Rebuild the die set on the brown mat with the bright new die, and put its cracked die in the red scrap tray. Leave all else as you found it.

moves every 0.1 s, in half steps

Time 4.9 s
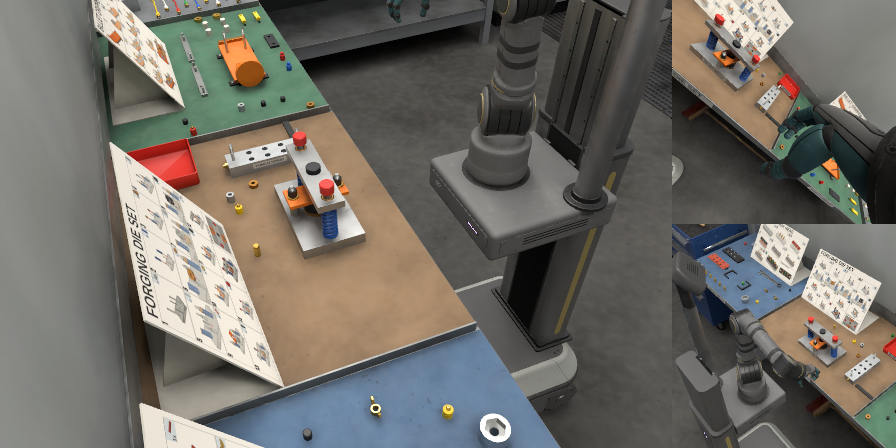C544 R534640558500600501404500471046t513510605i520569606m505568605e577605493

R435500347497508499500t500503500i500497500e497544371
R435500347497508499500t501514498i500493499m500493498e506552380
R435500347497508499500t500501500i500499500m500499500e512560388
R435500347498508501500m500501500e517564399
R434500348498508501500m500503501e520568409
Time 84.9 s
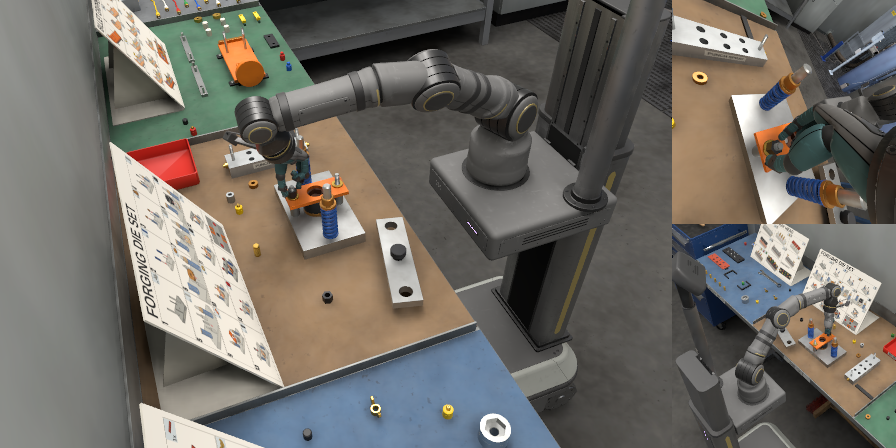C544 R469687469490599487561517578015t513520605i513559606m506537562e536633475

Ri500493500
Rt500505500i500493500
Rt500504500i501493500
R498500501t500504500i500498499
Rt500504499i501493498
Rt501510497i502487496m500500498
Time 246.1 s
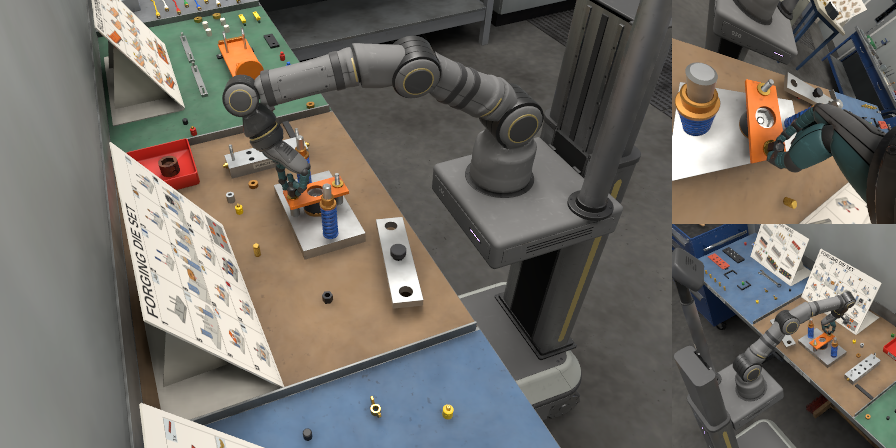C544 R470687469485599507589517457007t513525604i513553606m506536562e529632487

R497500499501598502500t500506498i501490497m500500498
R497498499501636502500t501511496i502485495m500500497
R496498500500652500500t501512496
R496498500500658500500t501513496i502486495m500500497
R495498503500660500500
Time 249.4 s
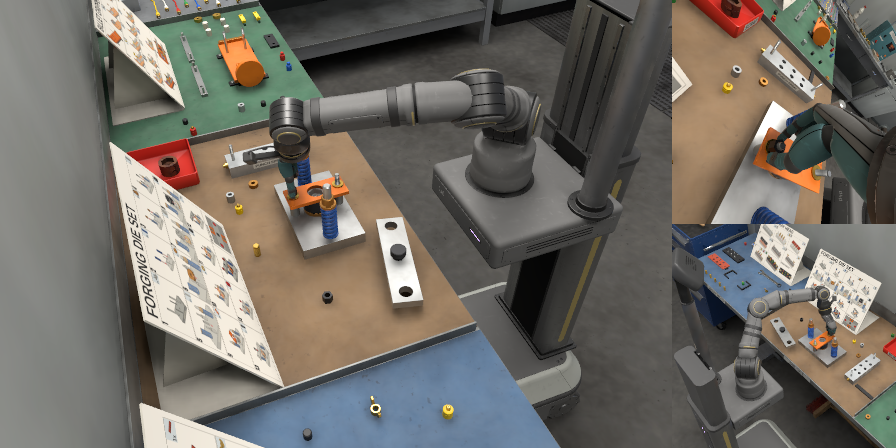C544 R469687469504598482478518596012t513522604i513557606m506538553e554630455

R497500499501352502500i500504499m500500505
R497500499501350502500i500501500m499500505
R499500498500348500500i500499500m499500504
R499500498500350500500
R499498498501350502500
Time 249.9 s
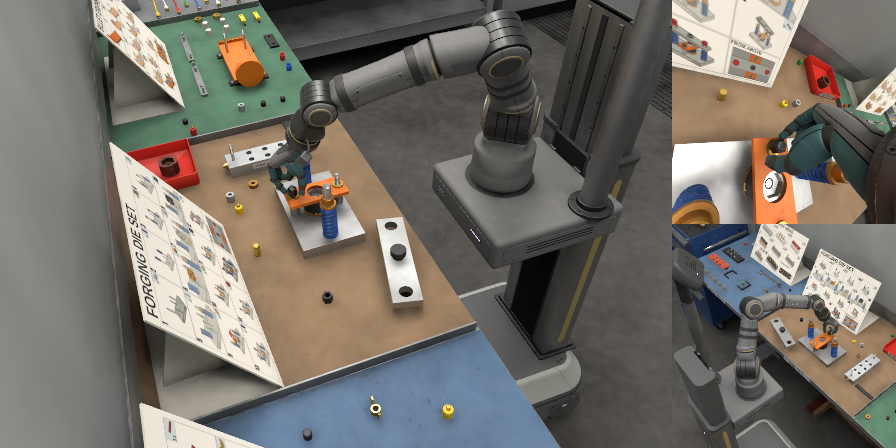C544 R470687469518598495406519529016t513519604i513560605m505537561e561614471

R499496498499350503500m500500501
R499494498499350503500
R497494499498350501500
R499496498496350500500
R499498498496348500500m500500501e429532518
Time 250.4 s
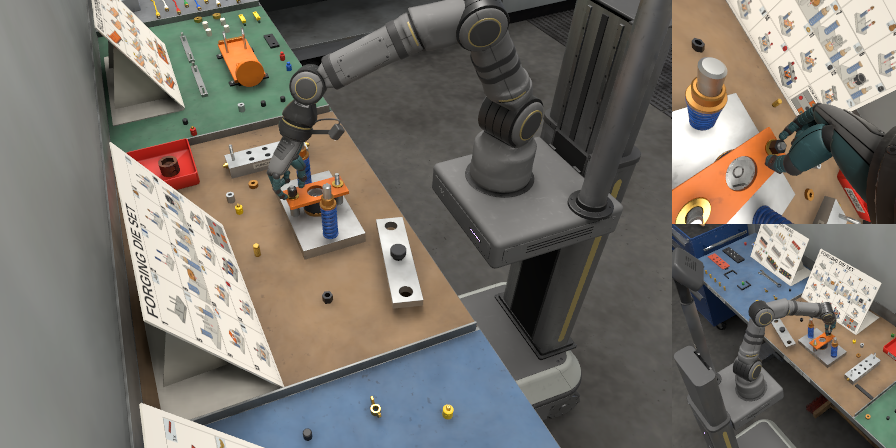C544 R470687469513598514428519433016t513519604i513560605m505537562e554611487

R502500499495348498500
R502500499497348497500
R503500501497348497500
R503500503499350498500
R503500505499350498500
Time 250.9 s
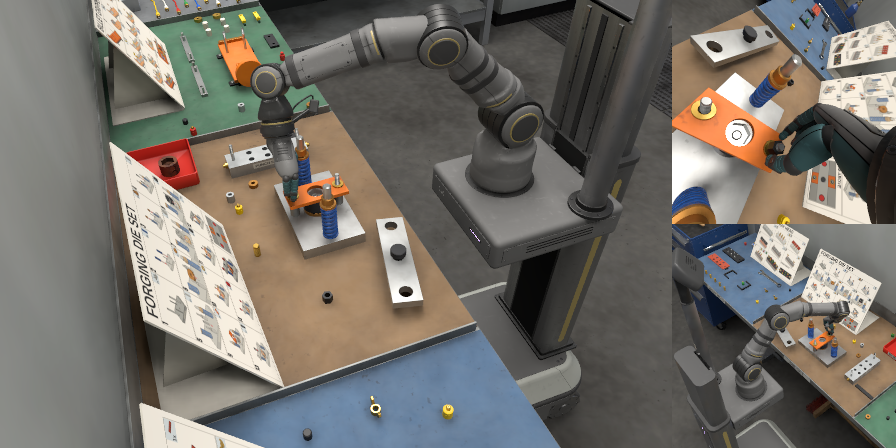C544 R469687469495598518524518405016t513519604i513560605m505536562e539621488

R502500504499358498500t500502500i500498500
R502500504499398498500t500505500i500496500
R501500502499444498500i500496500
Rt500504500i500496500
R500500500500494500500t500503500i500495500
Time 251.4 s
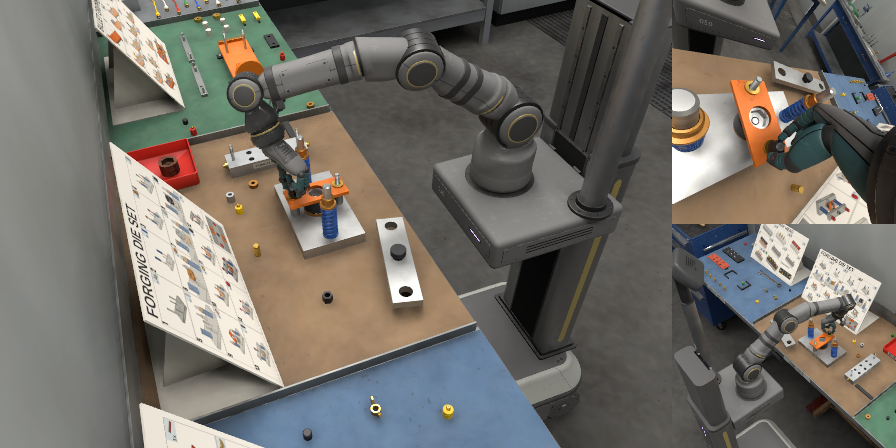C544 R469687469486598511577518439010t513524604i513556605m505536562e531630488

R500500500t500503500
R500500500500508500500t500504500i500495500
R500500500500548500500t500499500i500495500e517480499
R498500501500594500500t500504499i500496499m500500499
R497498499500628500500t501510497i501492497m500500497
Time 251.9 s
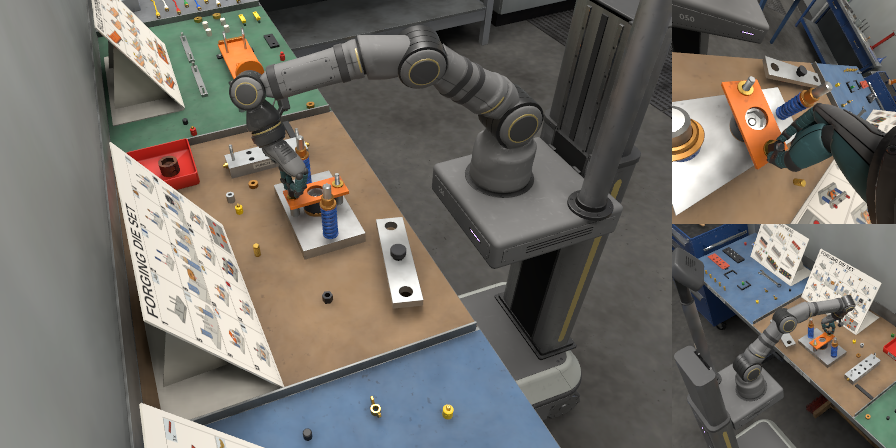C544 R470687469489598514564518425007t512525605i513552606m505537562e533627488

R496498500500644500500t502515495i502488495
R496498500500648500500m500500497
R496498502498650501500t502514496i502488496m500500497
R496498502498650501500
R497498503498652501500m500500497
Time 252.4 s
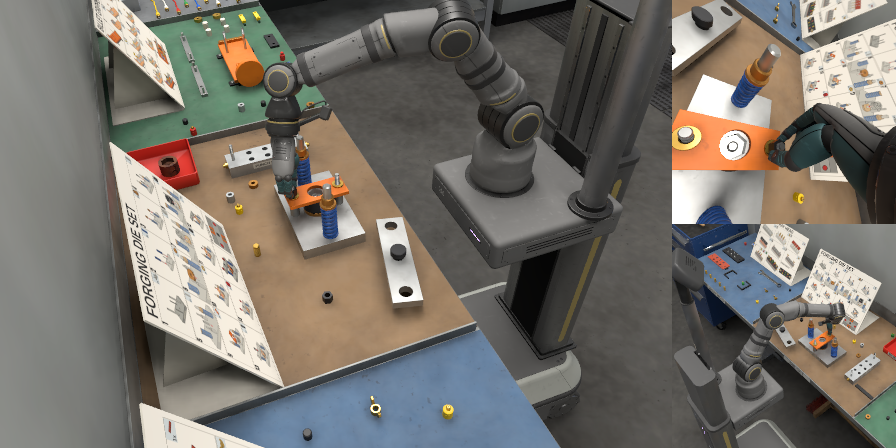C544 R469687469506598517469518407005t512527604i513552605m505537558e547615488

R497498503500650500500e575466481
R499498503501650502500
R499500503501650502500i502487496m500500498
R499500503501650502500
R500500504501650502500e534520411
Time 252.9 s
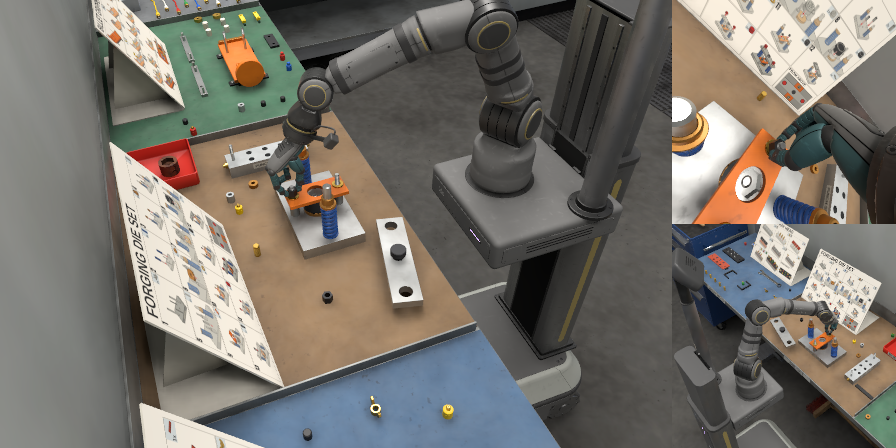C544 R469687469518598503403518481004t512528604i513553605m505537555e559610482

R500498504503650501500t503512496i502486495m500501498
R500498504504650500500
R501498502504650500500
R503498501504650500500
R503498501503650501500
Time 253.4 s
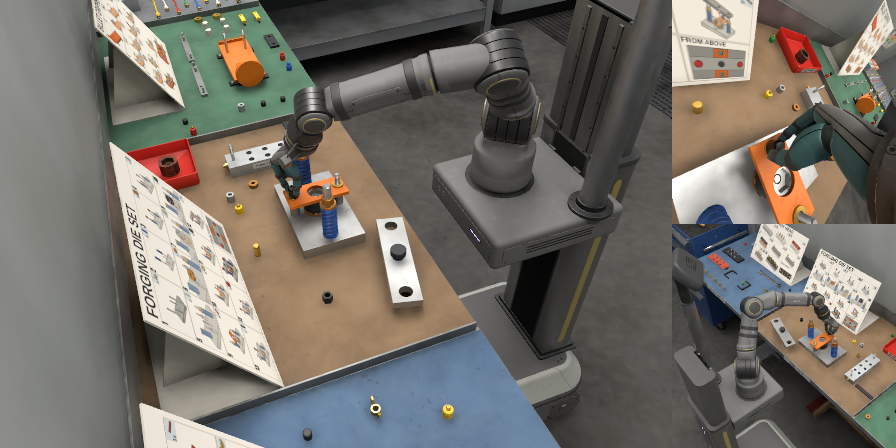C544 R469687470512598486436518574005t513527604i513552605m505538553e560621461

R503498501503650501500
R503500501502642499500
R503500501502604499500
R502500499501558497500
hold
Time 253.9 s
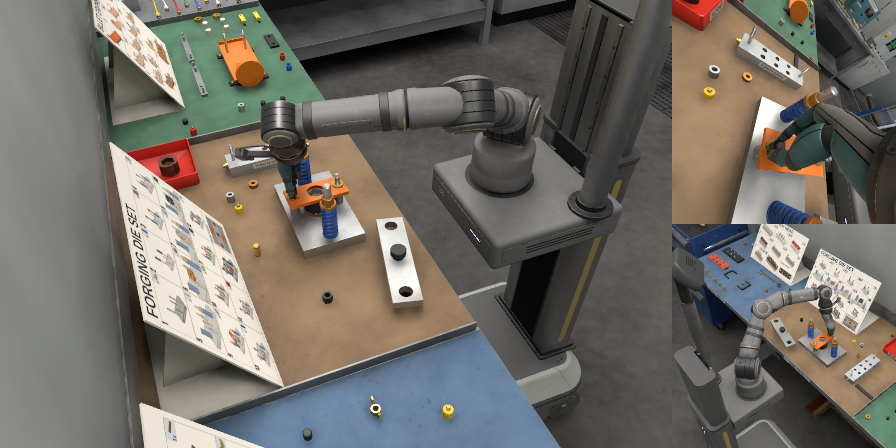C544 R469687469497599483514517597005t513527604i513552605m505538553e548635456

R500498500
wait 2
Rt500506498i501493498
Rt500501500i500499500
Rt500499500i500501500
R500498500500492500500t500498500i500501500
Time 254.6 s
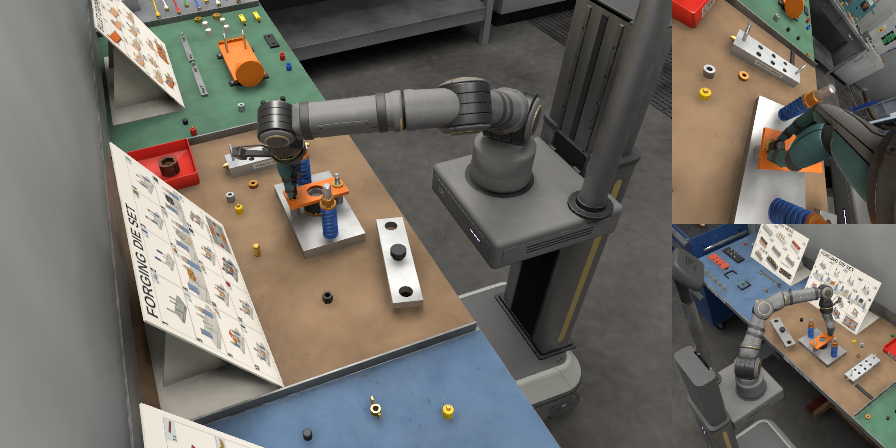C544 R469687469497599483517517597007t513526604i513554606m505538553e547635456

R498500501500454500500t500498500i500502500
R498500501500408500500t500497500i500502500e556458498
R498500501500370500500t500495500i500505500m500499503
R498498501500354500500t500495500
R498500501500350500500i500502500m500498506
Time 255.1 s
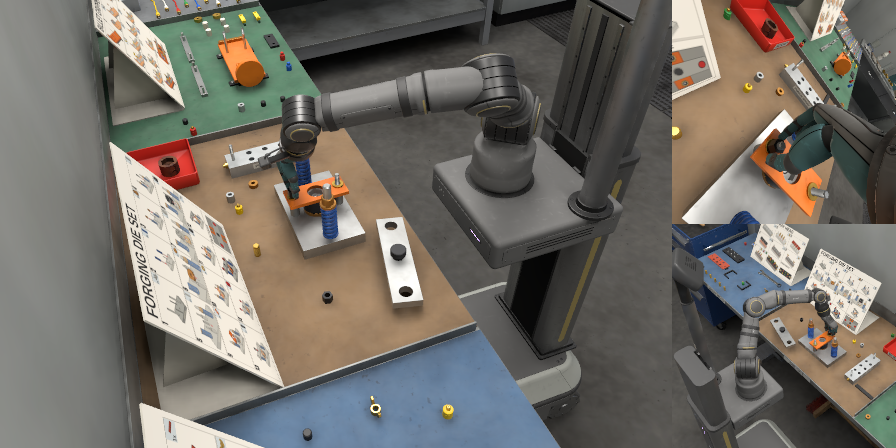C544 R469687469509598485450518585015t513520604i513559606m505537555e557626457

R497500499500348500500m500499506
R497500499500348500500m500500505
R499500498498348501500m500501503
R499498498498348501500
R499496498499348503500m500500501
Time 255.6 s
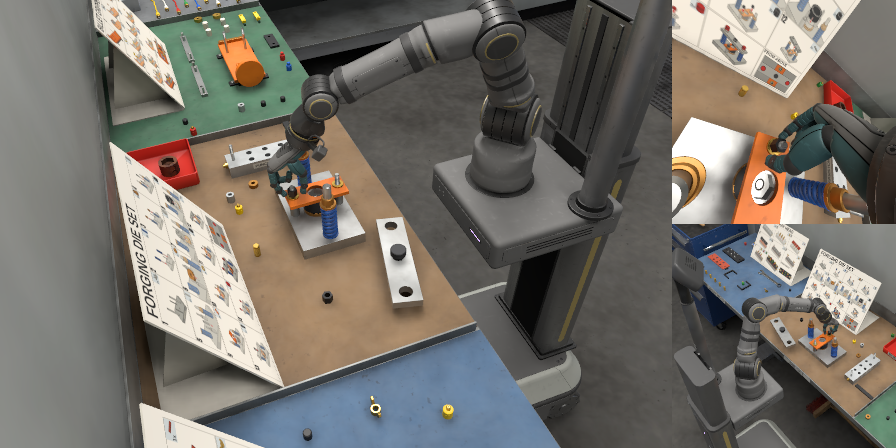C544 R470688469519598501402519497016t513520604i513559606m505536561e561612477

R499494498499348503500m500500501
R499494498496350502500
R499496498496348500500e439520526
R499498498496348500500
R499498498496348500500
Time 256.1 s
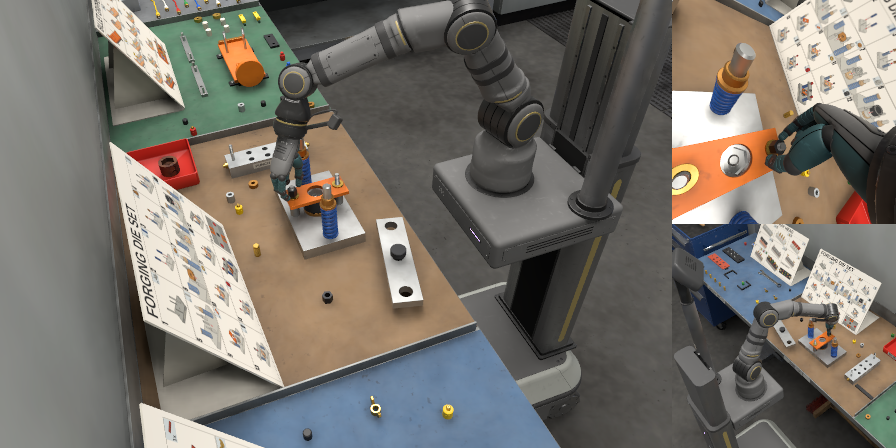C544 R470687469508598517455519413016t513520604i513559606m505536562e551612487

R502500499497348499500
R503500501497348497500
R503500503498348496500
R503500505499348498500
R503500505499356498500t500502500i500496500
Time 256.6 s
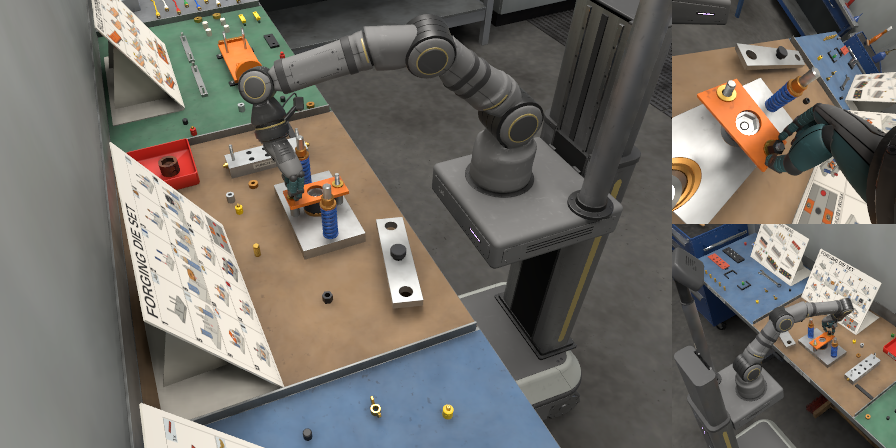C544 R469687469490598515555518418015t513520604i513559606m505536562e536624489

R502500504499398498500t500505500i500494500
R501500502499444498500i500494500
Rt500504500i500494500
R500500500500494500500t500504500i501493500
Ri500498499
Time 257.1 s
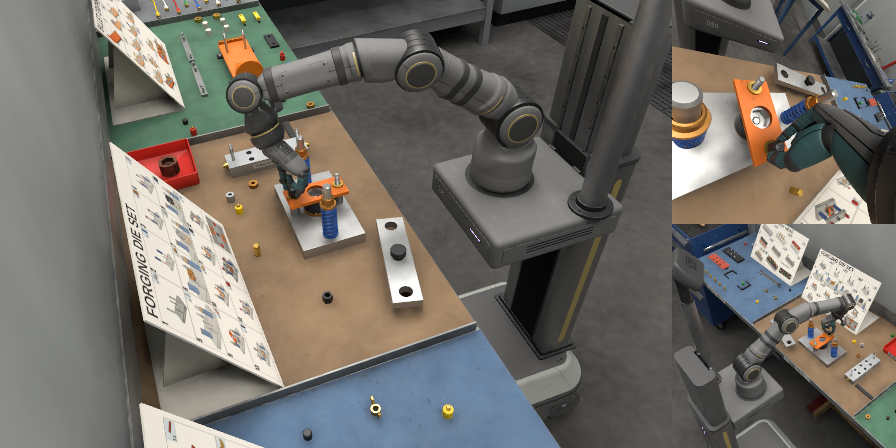C544 R470687469486598510580517442007t513525605i513552606m505536562e530630488

R498500501500508500500t500501500i501496499
R498500501500548500500t500505498i501491497m500500499
R498500501500594500500t501510497i502486496m500500497e535458504
R497500499500630500500t501513496i502484495
R496498500500646500500m500500497
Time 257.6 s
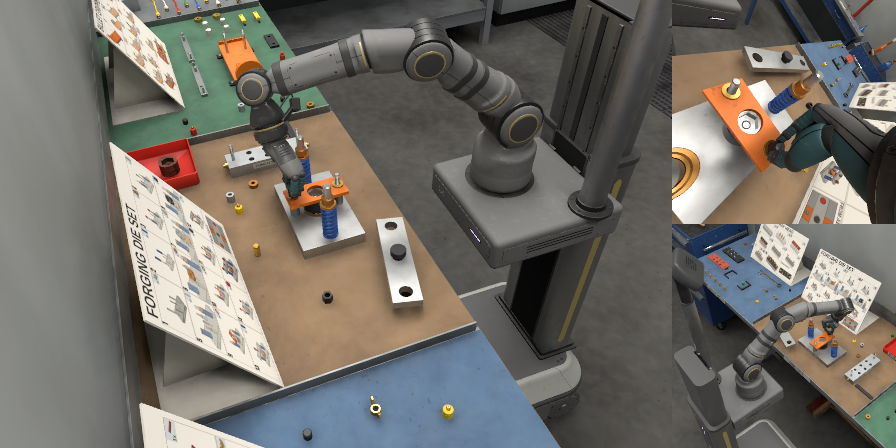C544 R470687469492598516543518412005t512525604i513550606m505537560e534625488

R495498503500652500500m500500497
R495498504500654500500
R495500504500654500500t502513496m500500497
R498500505500654500500
R498500505501654502500
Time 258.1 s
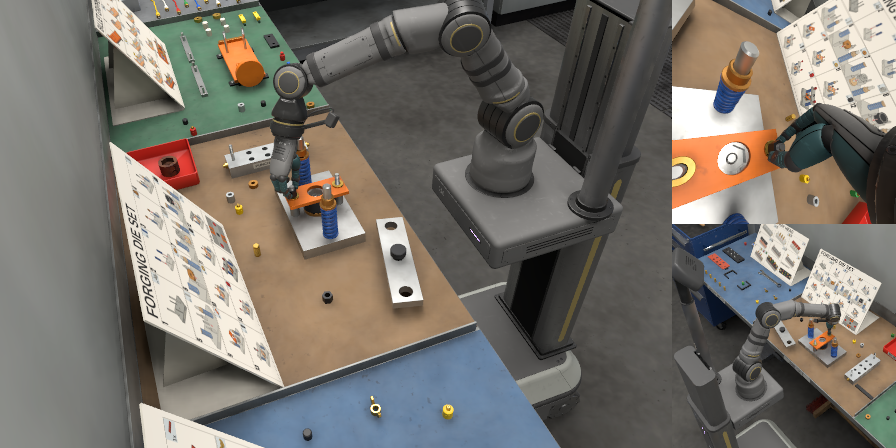C544 R469687469511598515444519419005t512526604i513551606m505537556e549614488

R499500507501652502500m500500498
R501500506499652503500e559486457
R501500506499652503500
R503500505501652502500t503512496i503485494m500501498
R502500504501652502500
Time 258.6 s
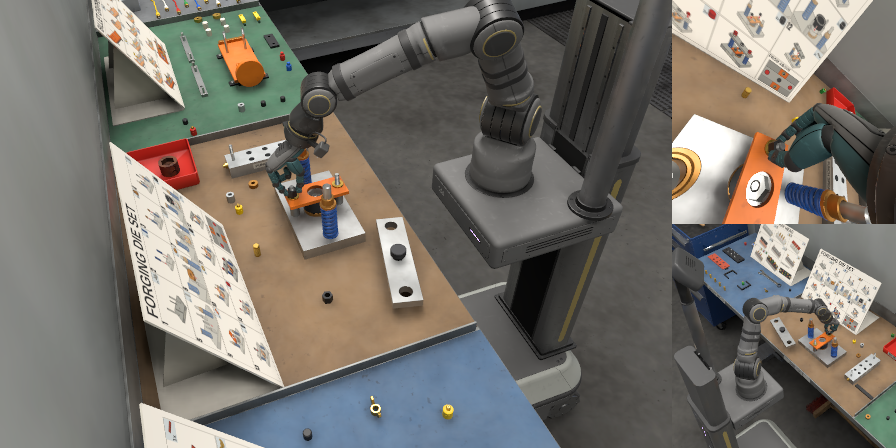C544 R469687469518598498402519510005t513526604i513551606m505537553e560611479

R503498503503654501500
R503498503503654501500
R503498501503654501500
R504498500503652501500
R504498500503652501500
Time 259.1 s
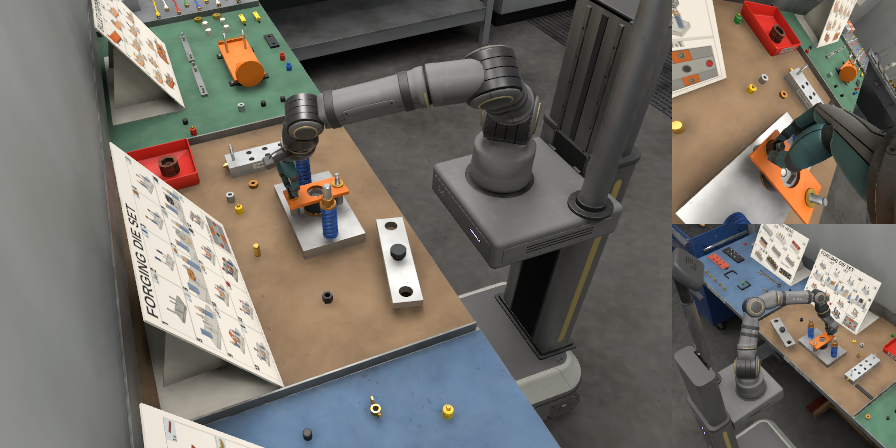C544 R469687470507598483461518590006t513526604i514551606m505538553e558624459

R504500498502644499500
R504500498502606499500
hold
hold
hold
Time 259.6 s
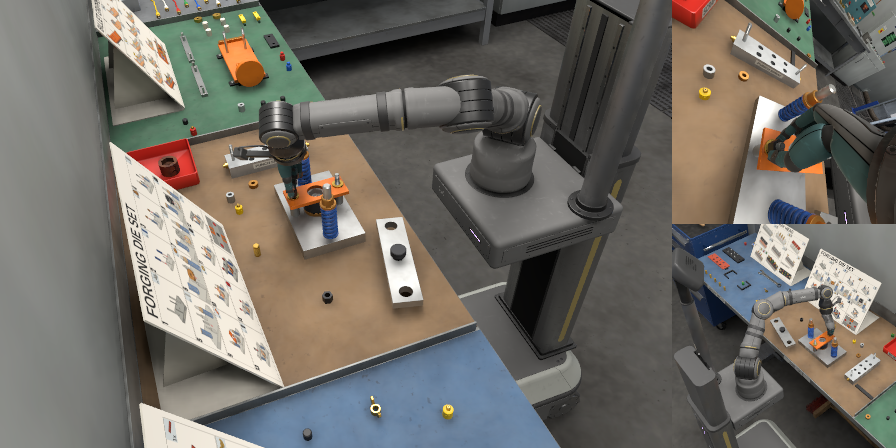C544 R470687470497599483516517597005t513526604i514551606m505538553e548634456

hold
hold
R499500498500502500500t501506499i500492498
Rt500501500i500499500
Rt500499500i500501500
R500500500497492499500t500498500i500501500e505502496
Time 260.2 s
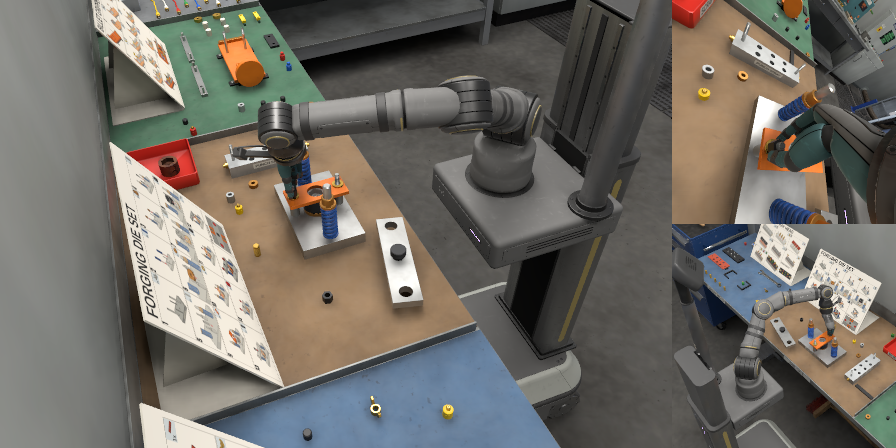C544 R470687469497599484517517597007t513525604i514553606m505538553e548635456

R498500501497450499500t500497500i500501500
R496498500500404500500t500497500i500502500
R496498500500366500500t500495500i500507499m500499504
R497498499500350500500m500500505
R498500501500346500500m500500505
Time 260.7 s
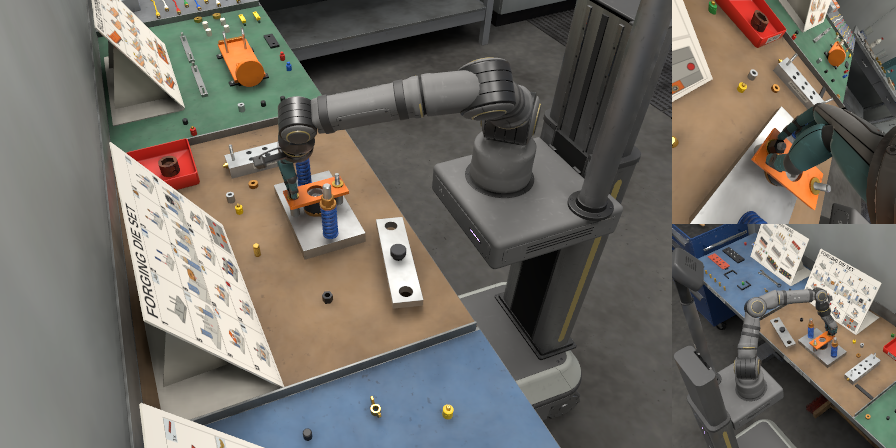C544 R469687469508598484458518589015t513520604i513559605m505537556e557626458

R500500500500344500500i499501500m500500505
R499500498501344502500i499499500m500499504
R499500498499344503500m500499504
R499498498499344503500m500500502
R499496498499346503500
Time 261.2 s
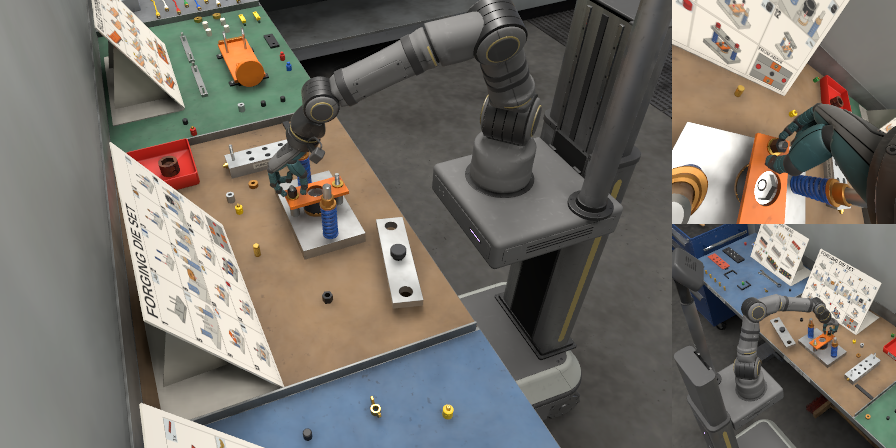C544 R470688469519598500402519503016t512519604i513560605m506536562e560611478

R499494498498346501500
R499494498498344501500
R499496498497344499500e434526524
R499498498496344500500
R501498497495344498500
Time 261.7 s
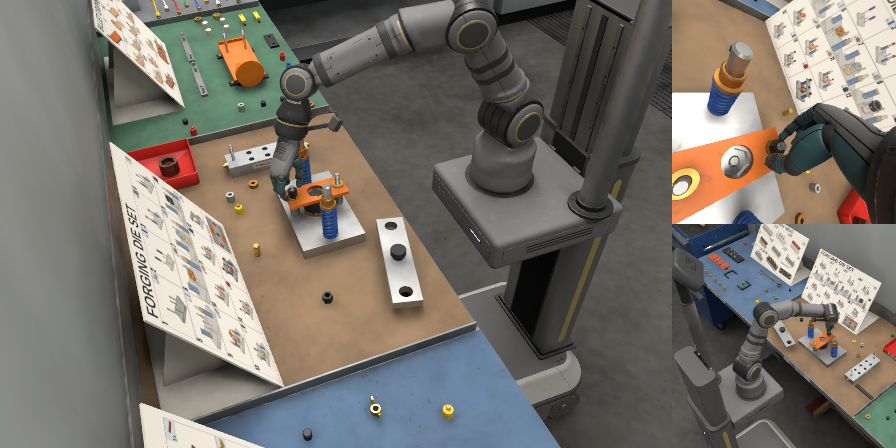C544 R470687469508598517451519415016t513519604i513560605m506537562e550613488

R502500499497344497500
R503500503497344497500
R503500505499344498500
R503500505499344498500
R502500504499352498500t500502500i500497500
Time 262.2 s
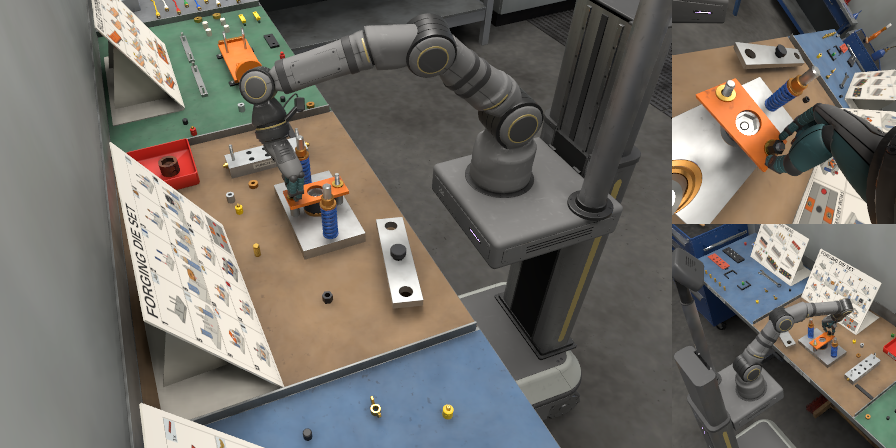C544 R469687469490598515554518418016t513519604i513560605m506537562e534625489

R502500504499394498500t500504500i500495500
Rt500504500i500495500
Rt500504500i500495500
Rt500504500i500495500
R500500500500498500500i501495500
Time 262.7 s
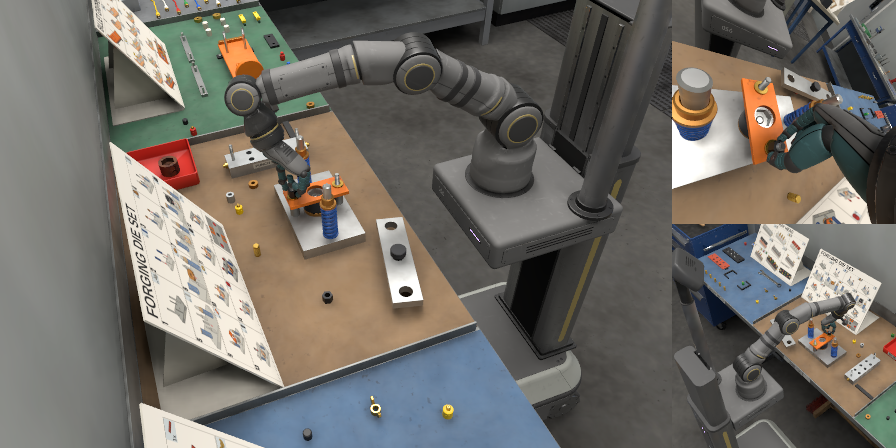C544 R470687469485598509585518451008t513524604i513554606m506537562e530631488

Rt500503500i500499500
Ri501495498
Rt501509497i502488496m500500498
Rt501516494i503482493m500500497
Rt502518494i503481493
R498498501500526500500m500500497e507492497
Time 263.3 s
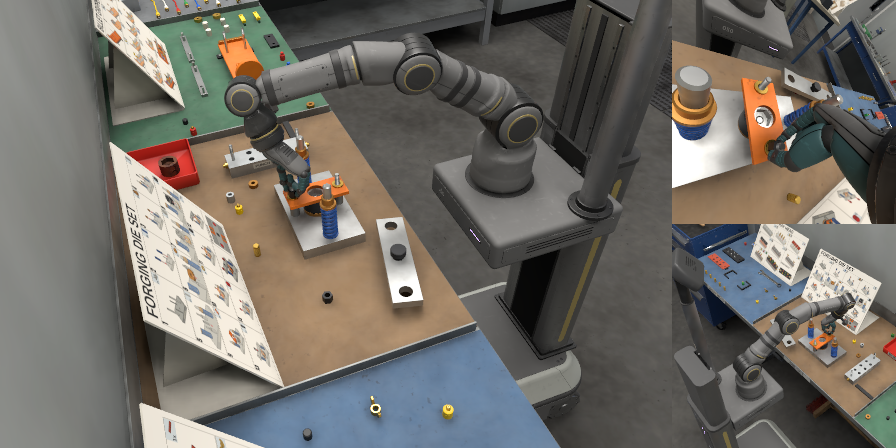C544 R470687469485598509585517451005t513526604i513551605m506537559e529631488

R498498501500570500500
R497498499500612500500m500500497
R496500500500636500500
R496500500500646500500
R496500502500648500500m500500498
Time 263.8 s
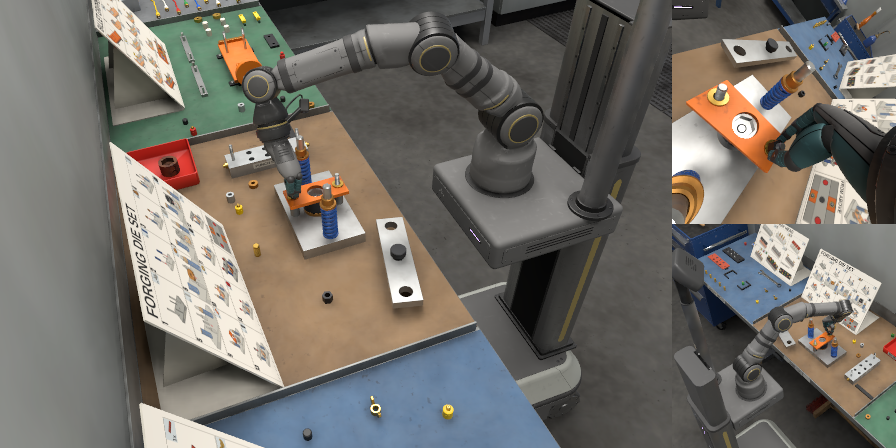C544 R469688469496598517525518405005t513526604i513551605m506537556e537623489

R496498502500648500500
R497500503500648500500
R497500503500648500500m500500498
R498500505500648500500e575462481
R498500505501648502500
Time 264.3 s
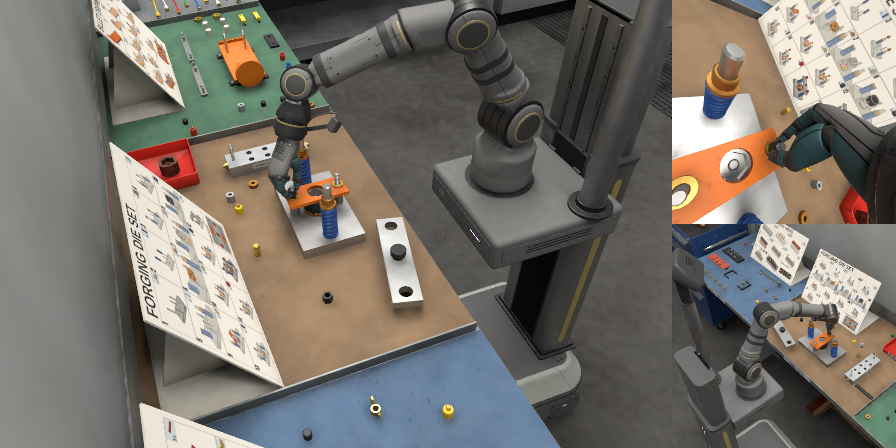C544 R469688469513598513431518430005t512527604i513551605m506537553e552612488

R500500504501648502500
R500500504501648502500
R500500504501646502500
R502500504501646502500e526530404
R502500504503648501500
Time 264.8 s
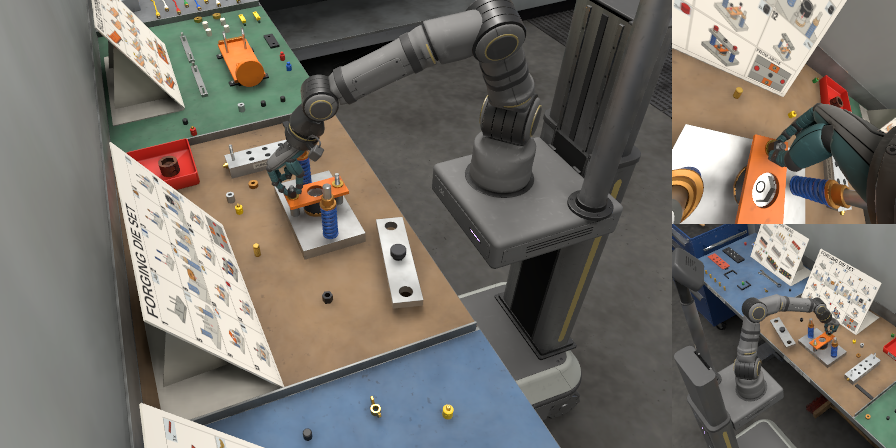C544 R469688469518598494405518524004t512527604i513551605m506537553e561612477

R503500503504648500500
R503498503504648500500
R503500503504648500500
R504500500502648499500
R504500500502634499500
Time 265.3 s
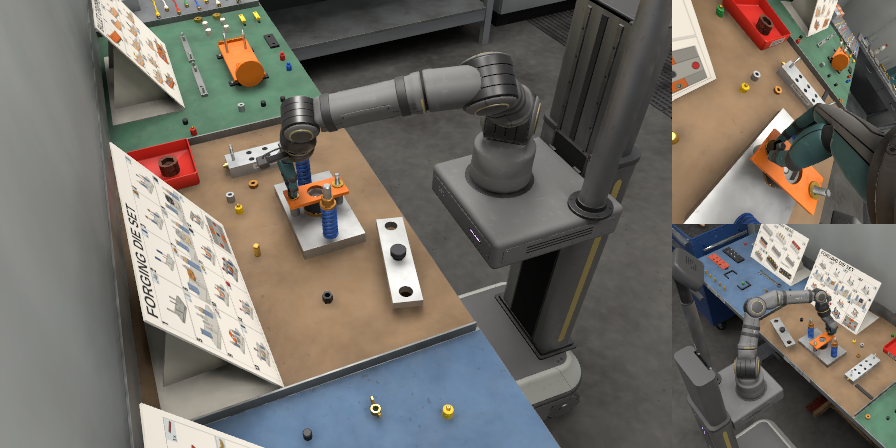C544 R469688470504598483473518594005t512527604i513551605m506537553e556626458

R504500498502608499500
R504500498502584499500
R502500499500570500500
R502500499499566498500
R502500499499564498500
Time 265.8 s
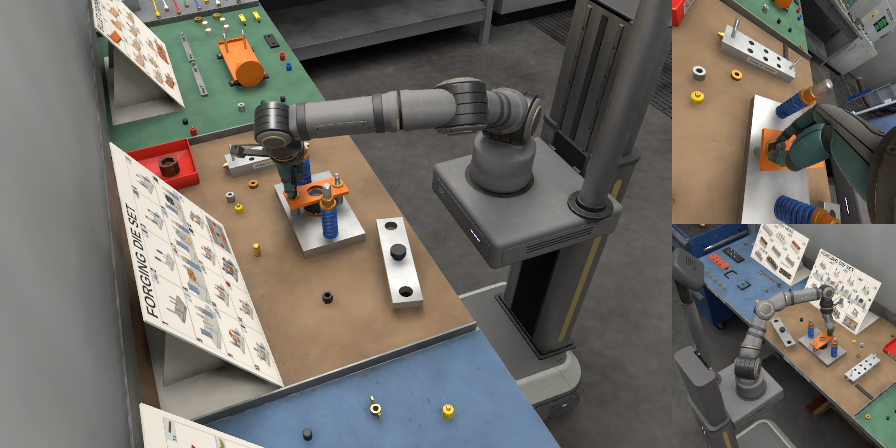C544 R469688470494599484530517594004t512527604i513551605m506537553e546636457

R502500499499564498500
R502500499500564500500
R502500499498564501500
R502500499498564501500t504517494m500501499
R501500497497562499500
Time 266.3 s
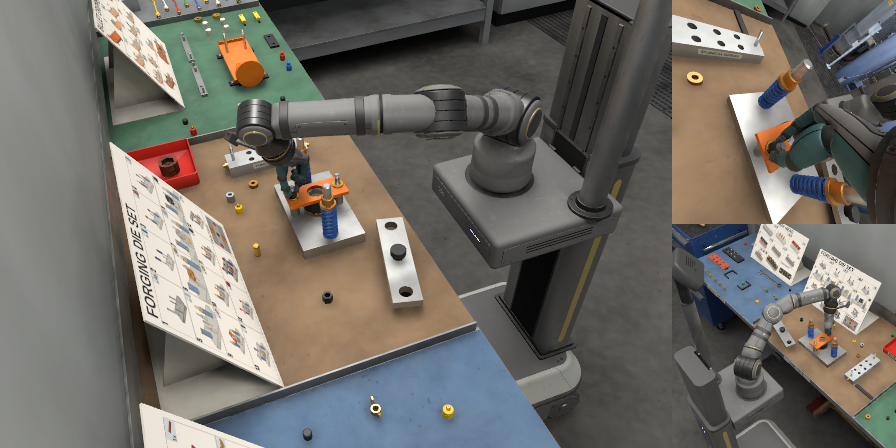C544 R470688470487598488568517571005t511527604i513551605m506538553e538640460

R501500497499562498500
R501500497499552498500
R500500500500534500500t506517494
hold
hold
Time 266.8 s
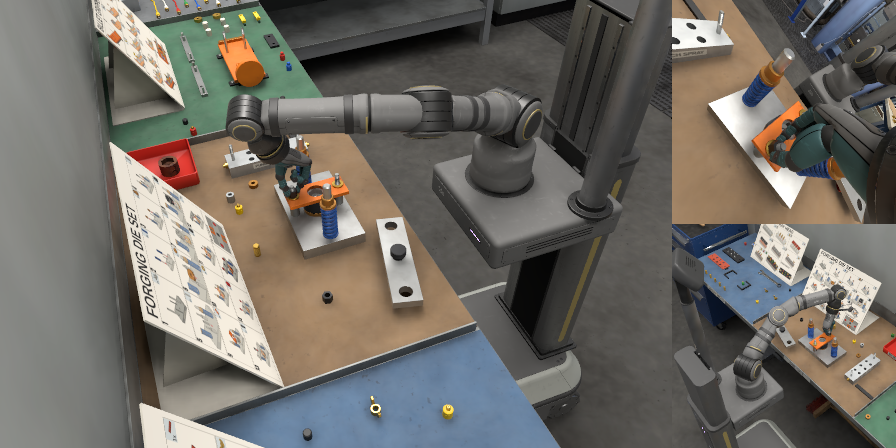C544 R470688470485599492585517550005t510527604i514551605m506538552e533643465

hold
Rt508518493i502483493
hold
hold
hold
hold
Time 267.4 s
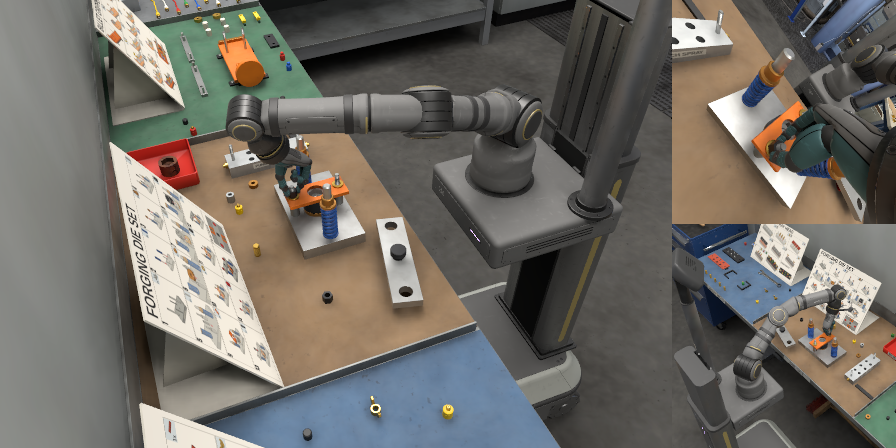C544 R470688470485599492585517550005t511526604i513551605m506538552e533643465

R500498500500500500500t504509497i501492497
Rt499500500i500499500
Rt500499500i500501500
Rt500499500i500501500
Rt501498500i500502500
R498496501t501497500i500502500
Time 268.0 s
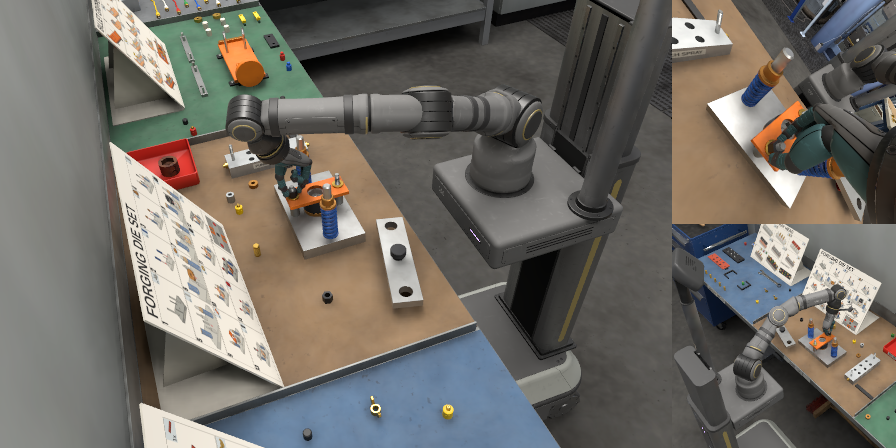C544 R470688469485599492585517550009t511524604i513554605m506538552e533643465

R499474503500496500500t501494500i500507500m500499504e498486514
R501448502500490500500t501496500i500506500m500499505e499460536
R508418498500470500500i500504500m500500505e508440540
R515404493502448499500t501499500m499500505e524434533
R524414489502432499500m499500505e544434510
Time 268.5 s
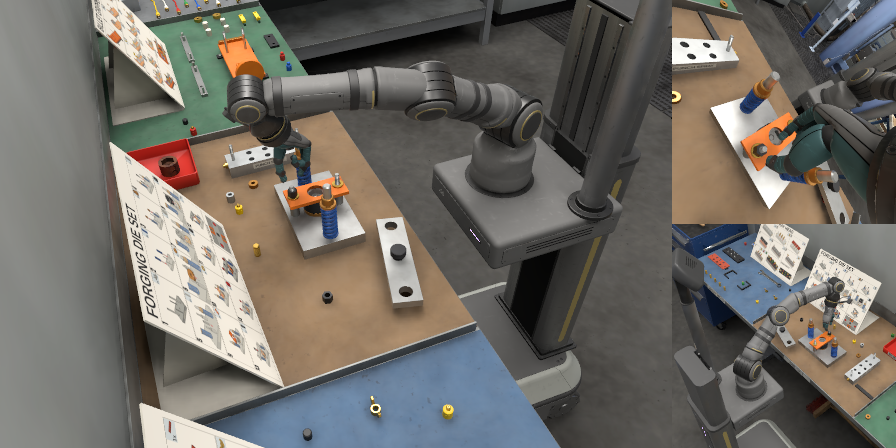C544 R471675469487599490575516564016t512519604i513560606m505537559e534635470

R531432486504424498500e560434496
R534456484504420498500m500500502e572436489
R534470484504420498500m500500501e578438492
R534480484504420498500
R537484485504422498500
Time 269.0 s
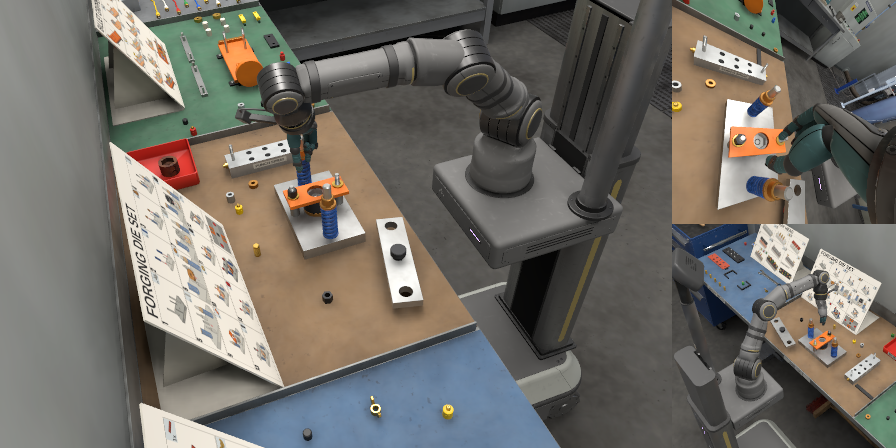C544 R478667465495599487530514594017t512519604i513560606m505537562e548622469

R543490482504420500500
R545492479504420500500
R547496478504420500500
R544498477504422500500
R542500476504422498500
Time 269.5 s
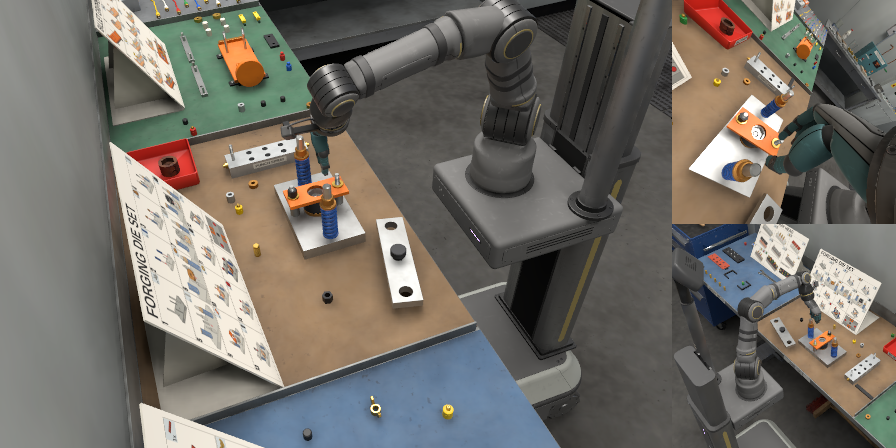C544 R487666461502599489475511596017t512519604i513560606m505537562e564611476

R540500477502422499500
R537500474502422499500
R533500476503422501500
R528498474503420501500
R525498473503420501500
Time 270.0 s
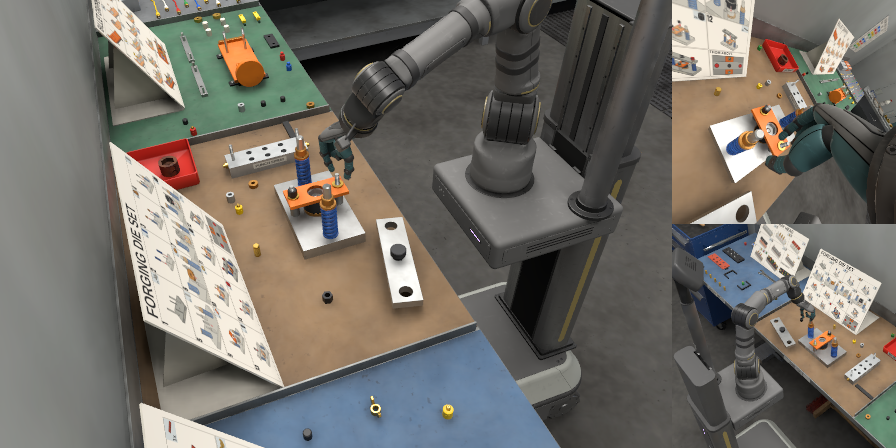C544 R494666456507600494428509568017t512519604i513560606m505537562e573605489

R520500473503420501500
R517500475501422502500
R512500474499422503500
R508500474498422501500
R504500471498422501500
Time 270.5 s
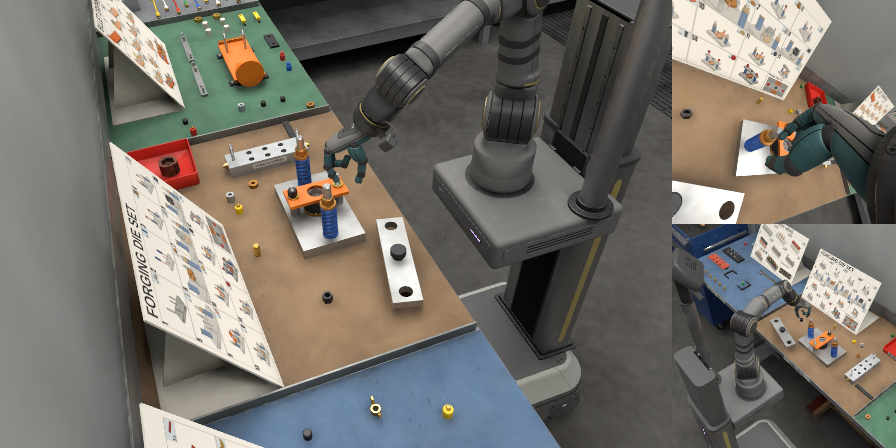C544 R498666450508600499402508519017t512519604i513560606m505537562e577604500

R500500471499420503500
R495498471497420503500
R494500472497420503500
R491502471497422503500
R490504469499422503500
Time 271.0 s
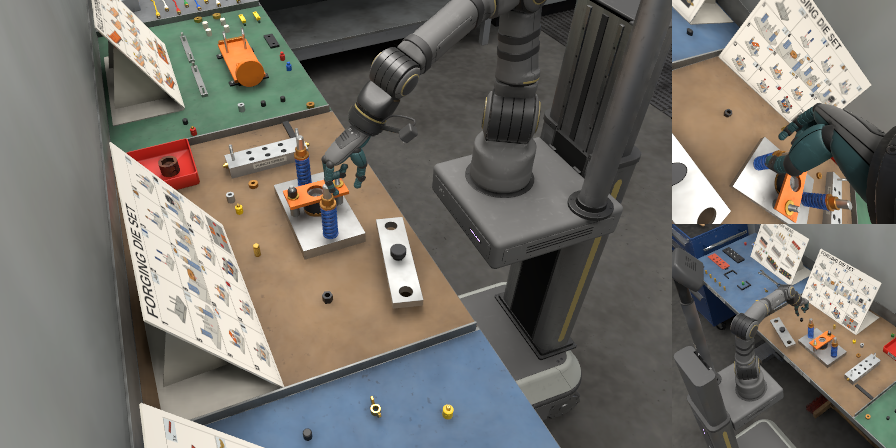C544 R497666444506600501407506464017t512519604i513560606m505537562e577604505

R488508470499420503500
R488510470499420503500
R488514470497420503500
R489518467497420503500
R484532452497420503500e483516382
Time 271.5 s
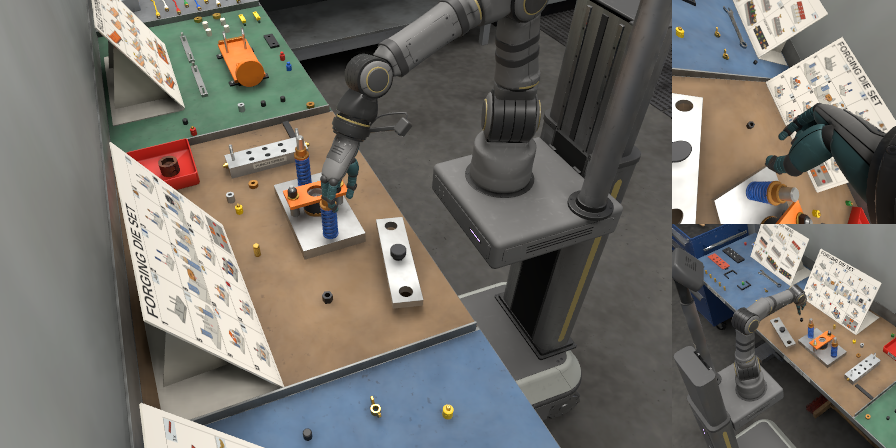C544 R495669438503600504439505421017t512519604i513560606m505537562e574604497

R479548435497420503500e466532357
R473572418495418503500e444552352
R470592412494418501500e420568370
R470606417493420499500e405580394
R475610423493428499500e404584417
